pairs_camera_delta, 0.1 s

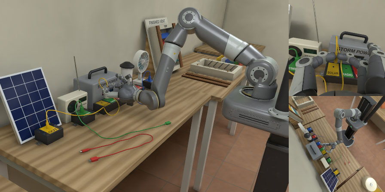R -188 -41 1425, -85 -21 47, 52 -39 76, 2, tips 0 -15 157, 30 100 175, 0 10 160, -30 99 175. Base. Camera 646, 9 -92 -37

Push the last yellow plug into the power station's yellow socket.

position x=-19 y=+16 z=+15 rotation rx=+0.2 ry=-0.4 rz=-0.1 grip=-2 thumb thumb_x=+0 thumb_y=+22 thumb_z=-16 index index_x=+0 index_y=+0 index_z=+0 middle middle_x=+0 middle_y=-35 middle_z=-30 ring ring_x=+0 ring_y=+0 ring_z=+0 | base forward=+0 left=+0 turn_left=+0.0
